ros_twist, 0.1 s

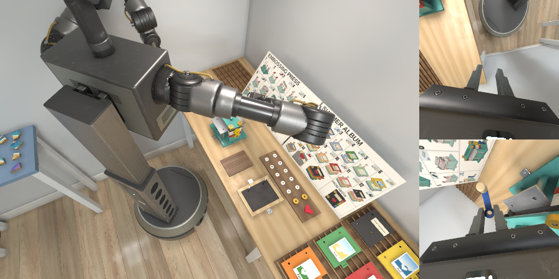R 416 -372 176, 56 46 -69, -76 -5 -65, 21. L 330 59 278, 0 0 -100, -44 90 0, 32. Base. Camera -341 -548 1027, 48 26 -84, 42 -91 -4

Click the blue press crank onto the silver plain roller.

right_twist: {linear: {x: -0.168, y: -0.148, z: -0.041}, angular: {x: 1.04, y: 0.38, z: -0.60}}
right_gripper: {position: 0.000}
left_twist: {linear: {x: 0.000, y: 0.000, z: 0.000}, angular: {x: 0.00, y: 0.00, z: 0.00}}
left_gripper: {position: 0.032}
cmd_vel: {linear: {x: 0.000, y: 0.000}, angular: {z: 0.00}}
